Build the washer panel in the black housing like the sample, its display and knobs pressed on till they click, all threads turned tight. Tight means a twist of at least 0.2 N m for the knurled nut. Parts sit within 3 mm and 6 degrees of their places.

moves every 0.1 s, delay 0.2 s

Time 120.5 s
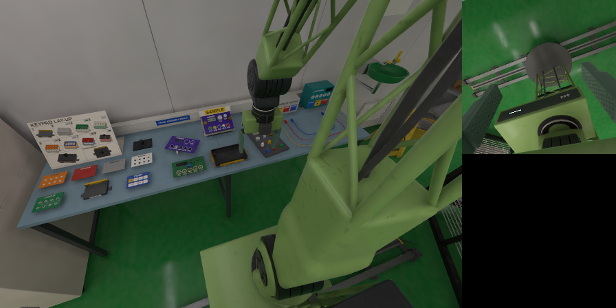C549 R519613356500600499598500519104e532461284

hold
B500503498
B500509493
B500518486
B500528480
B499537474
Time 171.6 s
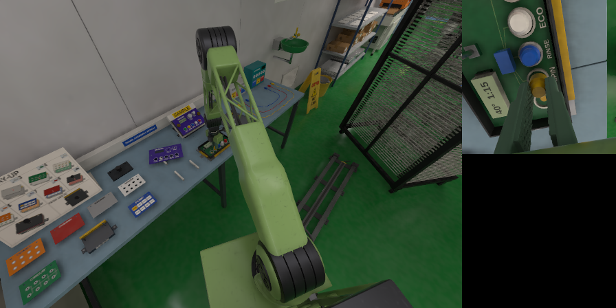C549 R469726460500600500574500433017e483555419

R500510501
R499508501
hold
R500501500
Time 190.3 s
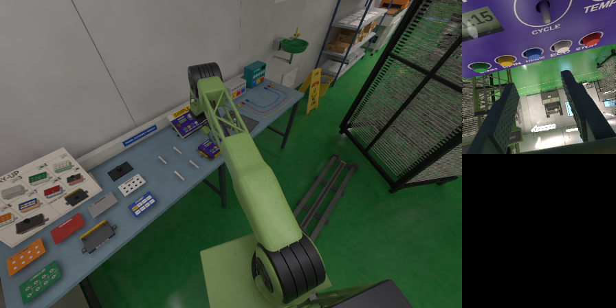C549 R477715464558563448566500575053e470587427

hold
B500499500
B505492500
B512479500
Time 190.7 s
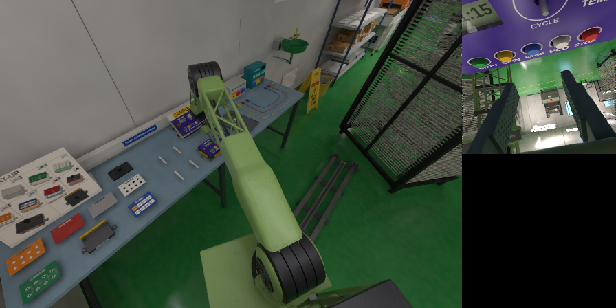C549 R477714464558563448566500575053e470586427

B519466500
B524460500
B522461500
B517469500
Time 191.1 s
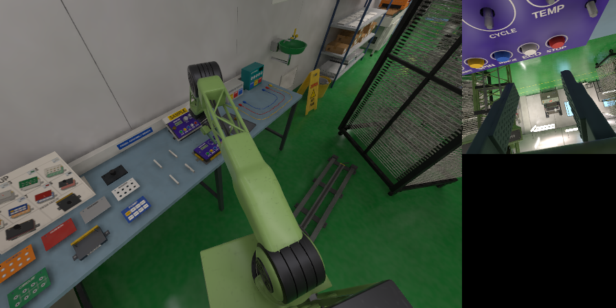C549 R477714464558563449566500575053e468586425

B510483500
hold
hold
hold
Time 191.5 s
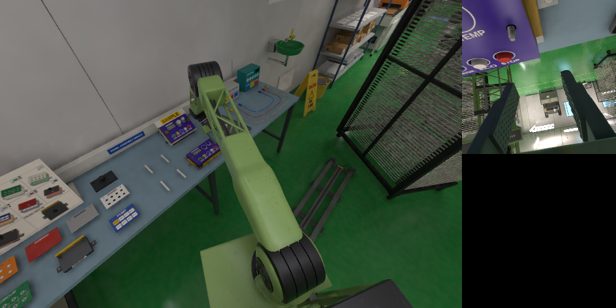C549 R477714463558563448566501575053e470586427

hold
hold
hold
hold
R501501508502497502485
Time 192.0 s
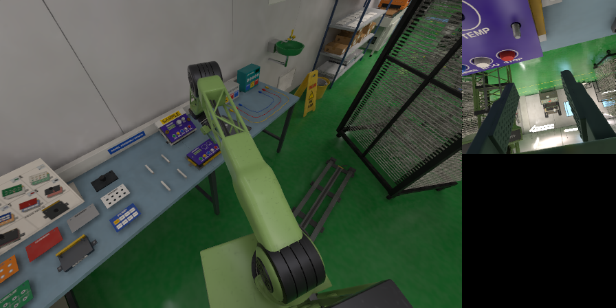C549 R477714464558563448566500575053e470586427

R502502518503494504500
R503502527505491506500
R504504533506488508500
R504503536506487509500
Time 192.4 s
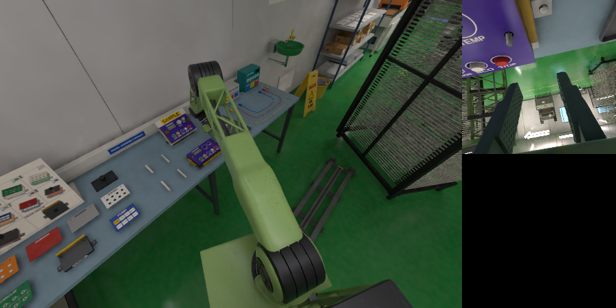C549 R478715469558567454561501579038e470586427

R504504537506487509500
R504504538506487510500
R503503537505487510500
R502503537504487510500
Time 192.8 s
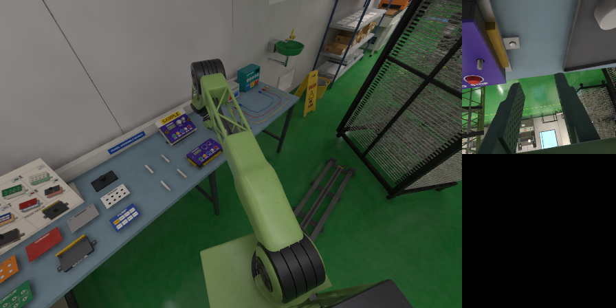C549 R479716485556578472545501589038e473584428

R501504537504487511500
R502504536504487511500
R502503536504487511500
R501504536503487511500
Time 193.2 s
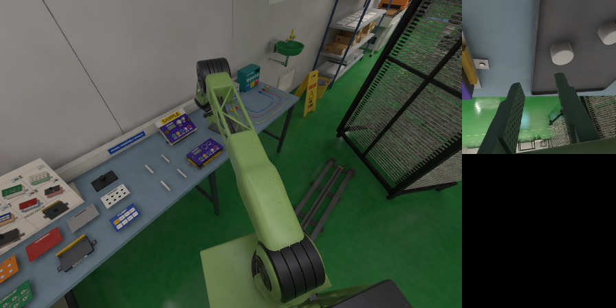C549 R480717502546588486527501596038e478583429

R502503536502487511500
R502503535501487512500
R501503534501487512500
R501503535501487511500
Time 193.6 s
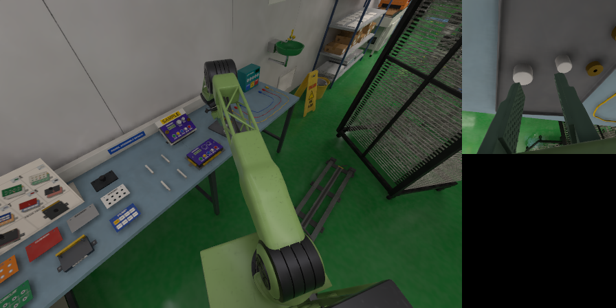C549 R481719517533594497507501600038e485586432

R500503535500487511500
R500503534499487512500
R501502533499487512500
R501503531498488511500
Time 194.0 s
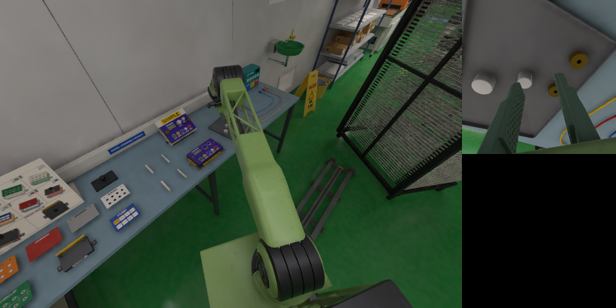C549 R481720533516599502487500599038e493593436

R500505527498489509500
R500512517499493506500
R500517506
R500512502
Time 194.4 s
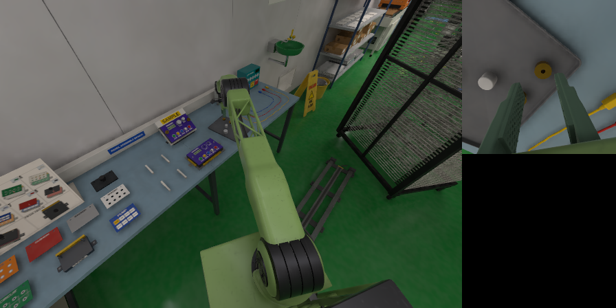C549 R481722546501600500469500595038e501612442

hold
hold
R500509499
R500518499
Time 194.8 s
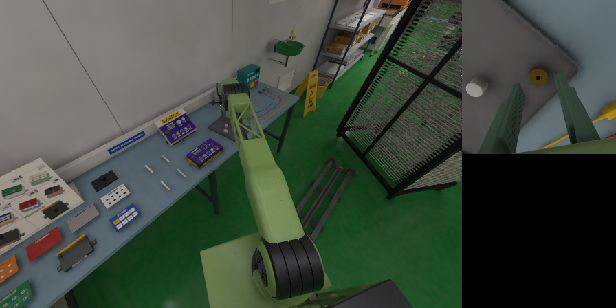C549 R481725546500600500469500595038e501615442

R500521499
R500516500
R500509500
hold
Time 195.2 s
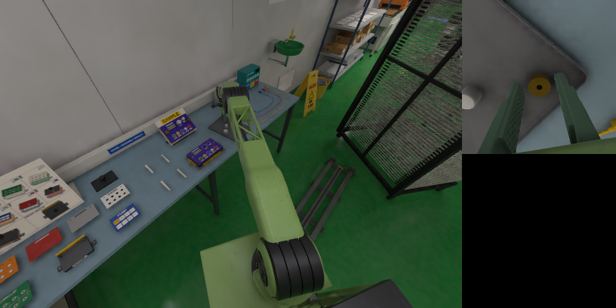C549 R481732546500600500469500595038e501619443

hold
R500499500500499500479
hold
hold
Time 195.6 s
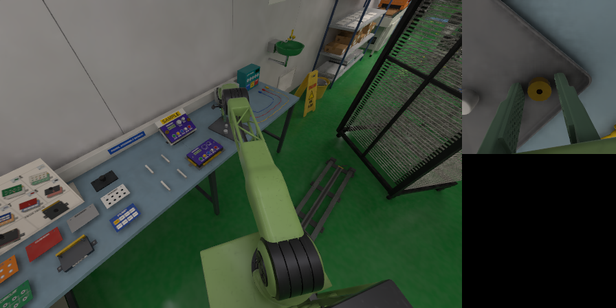C549 R481734546500600500469500595037e501621443

hold
hold
hold
hold
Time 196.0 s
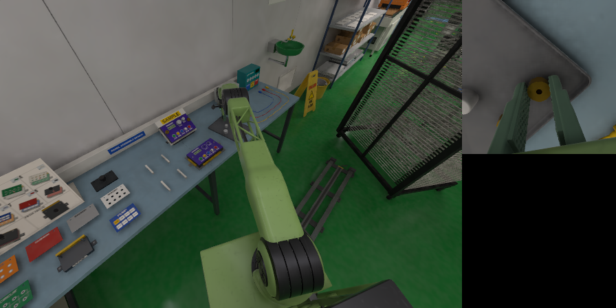C549 R481734546500600500469500595024e501621443

R500500500500500500490
hold
hold
hold
hold
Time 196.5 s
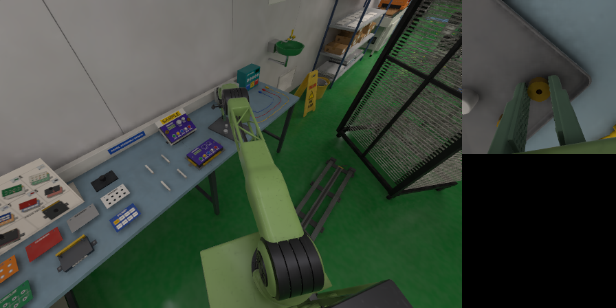C549 R481734546500600500469500595024e501621443

R500488500
R499475497
R494467486500496500500
R488470474499491500500
R483480462499487500500
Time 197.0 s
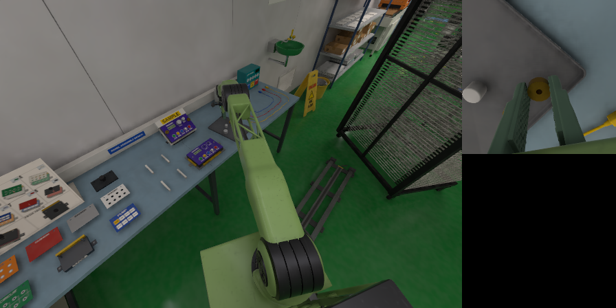C549 R481727545500600501468499595024e501616442

R480491454500484500500
R478496451500483500500
R478496451499483500500
R478497451499483500500
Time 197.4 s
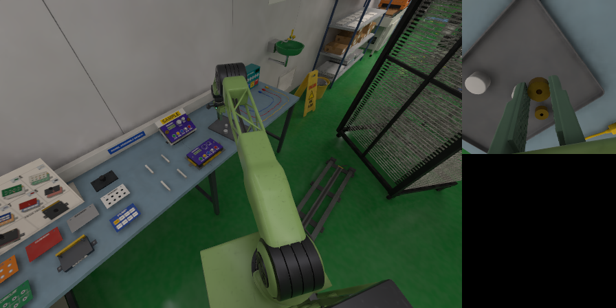C549 R473720527500600501448499586024e496591437

R478497451499483500500
R478496451499483500500
R478496451499483500500
R478497451500483500500
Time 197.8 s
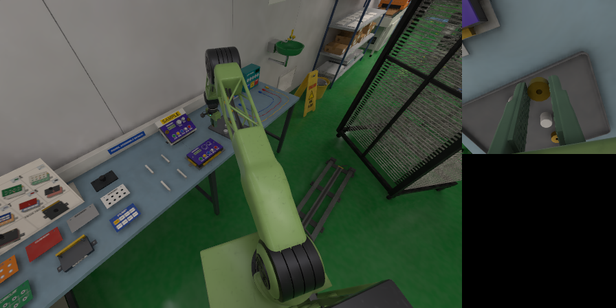C549 R463718505500600501428499569024e488573429

R478497451500483500500
R478497452499483500500
R478497452499483500500
R478497452500483500500
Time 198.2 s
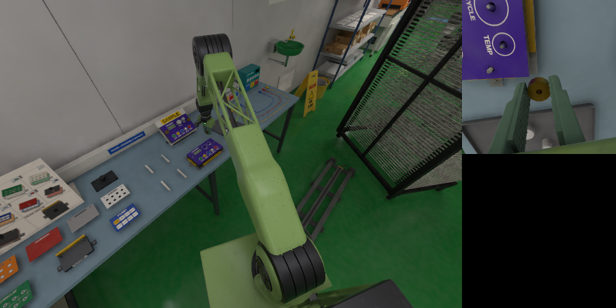C549 R454717483500600501412499548024e479561421

R479497451500483499500
R478496451499483499500
R478497451499483500500
R479497453499484500500
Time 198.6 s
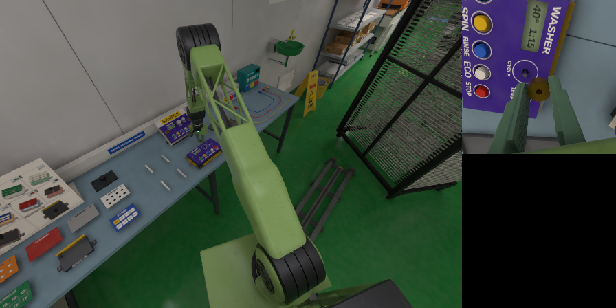C549 R443715459500600501402500520024e467550409

R480498456499485500500
R485502467500488500500
R491505480500493500500
R496504491
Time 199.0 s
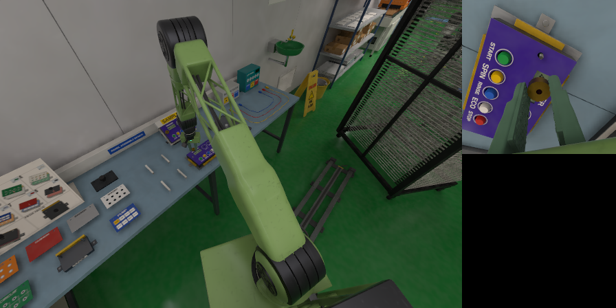C549 R435715442500600500400500499024e459545403

hold
hold
hold
R500509501500499500500
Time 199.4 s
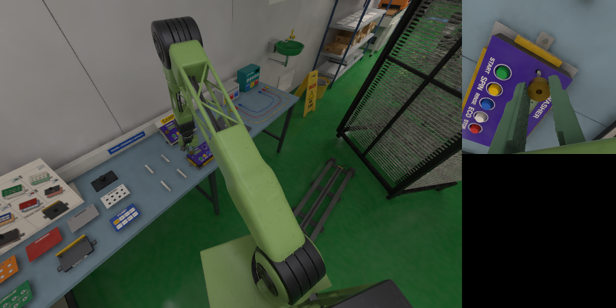C549 R433716438500600500400500495024e456545401

R500516500
R500517500
R500513500
R500511500
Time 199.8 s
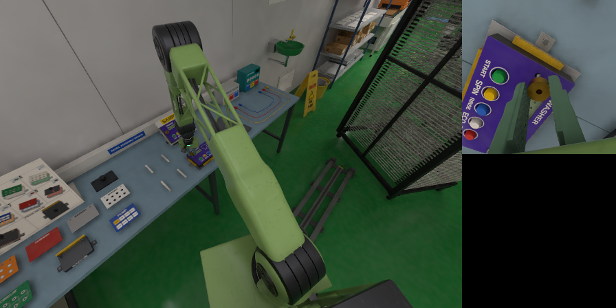C549 R433721438500600500400500494024e455548402

R500510500
R500505500
hold
hold
